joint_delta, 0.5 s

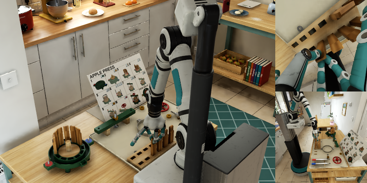R joints 28 31 126 0 23 153, 424 -191 124, 0 0 -100, -100 1 0, 8, tips 0 -12 147, 113 -36 129, 7 10 147, -7 10 148, -112 -37 129. Torso joints 864. Base. Camera -493 864 1251, 60 -61 -52, -72 -70 0

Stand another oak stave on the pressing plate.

R500466507500526500492t500514491i488504510m493490493r508488492l511504509 B500500500
